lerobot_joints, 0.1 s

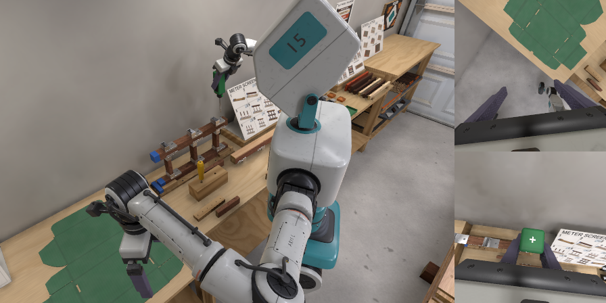R joints 120 70 -93 108 -100 98 -118, 495 -418 415, 44 -24 -86, -47 -88 0, 42. L joints 4 110 14 105 114 -101 38, 346 455 383, 0 0 -100, 33 -94 0, 128. Torso joints 381. Base. Camera 63 718 1020, 25 -72 -64, -95 -32 -1
{"right_j1.pos": 120.3, "right_j2.pos": 69.9, "right_j3.pos": -93.4, "right_j4.pos": 108.2, "right_j5.pos": -100.2, "right_j6.pos": 98.0, "right_j7.pos": -117.6, "right_grip.pos": 33, "left_j1.pos": 3.9, "left_j2.pos": 109.8, "left_j3.pos": 13.5, "left_j4.pos": 104.7, "left_j5.pos": 113.9, "left_j6.pos": -100.9, "left_j7.pos": 38.2, "left_grip.pos": 100, "t1.pos": 381.5, "forward.pos": 0.0, "left.pos": 0.0, "turn_left.pos": 0.0}

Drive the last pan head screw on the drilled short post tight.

{"right_j1.pos": 120.4, "right_j2.pos": 69.8, "right_j3.pos": -93.3, "right_j4.pos": 108.3, "right_j5.pos": -100.2, "right_j6.pos": 98.1, "right_j7.pos": -117.5, "right_grip.pos": 25, "left_j1.pos": 4.0, "left_j2.pos": 109.8, "left_j3.pos": 13.4, "left_j4.pos": 104.7, "left_j5.pos": 113.8, "left_j6.pos": -101.0, "left_j7.pos": 38.1, "left_grip.pos": 100, "t1.pos": 381.6, "forward.pos": 0.0, "left.pos": 0.0, "turn_left.pos": 0.0}
